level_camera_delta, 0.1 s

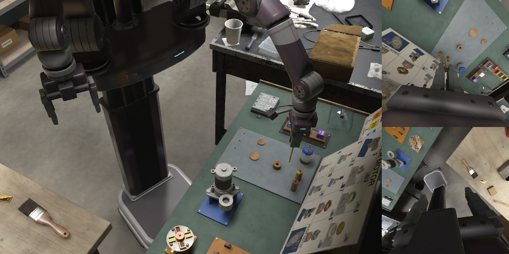R -307 645 667, 0 100 0, -93 0 -37, 94. L 288 891 765, 1 100 -1, 8 1 100, 10. Base. Camera 1119, -3 73 68, 100 4 0

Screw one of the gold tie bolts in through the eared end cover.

R499500500500500500500 L453482485500454501496 B500500500
